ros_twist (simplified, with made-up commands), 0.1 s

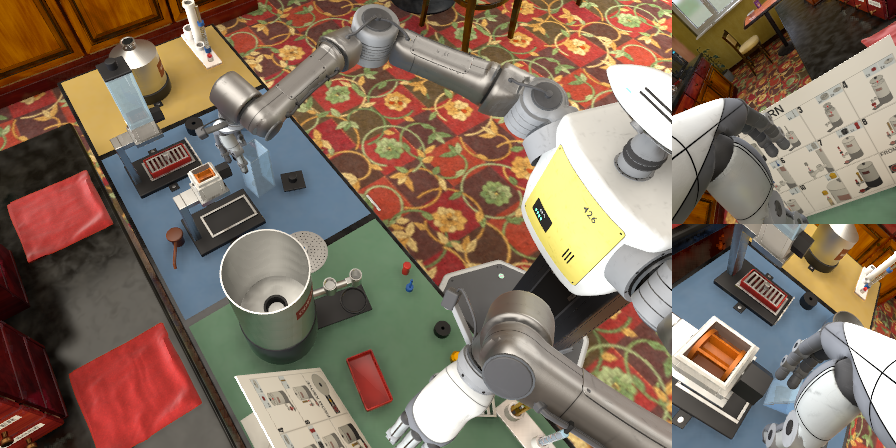R 739 -391 204, -9 29 -95, 31 -90 -30, 49, tips 13 19 134, 26 84 135, 6 83 135, -11 43 68. L 561 277 335, 0 0 -100, -89 -45 0, 72, tips 11 -7 134, 25 -95 135, 7 -95 135, -11 -43 71. Base. Camera 715 363 1076, -15 -51 -85, -96 28 0

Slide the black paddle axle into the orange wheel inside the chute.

right_twist: {linear: {x: -0.012, y: 0.082, z: 0.029}, angular: {x: 0.00, y: 0.00, z: 0.00}}
right_gripper: {position: 0.048}
right_thumb: {thumb_x: 0.000, thumb_y: 0.000, thumb_z: 0.000}
right_index: {index_x: 0.000, index_y: 0.000, index_z: 0.000}
right_middle: {middle_x: 0.000, middle_y: 0.000, middle_z: 0.000}
right_ring: {ring_x: 0.000, ring_y: 0.000, ring_z: 0.000}
left_twist: {linear: {x: 0.006, y: 0.000, z: -0.003}, angular: {x: 0.00, y: 0.00, z: 0.00}}
left_gripper: {position: 0.072}
left_thumb: {thumb_x: 0.000, thumb_y: 0.000, thumb_z: 0.000}
left_index: {index_x: 0.000, index_y: 0.000, index_z: 0.000}
left_middle: {middle_x: 0.000, middle_y: 0.000, middle_z: 0.000}
left_ring: {ring_x: 0.000, ring_y: 0.000, ring_z: 0.000}
cmd_vel: {linear: {x: 0.000, y: 0.000}, angular: {z: 0.00}}
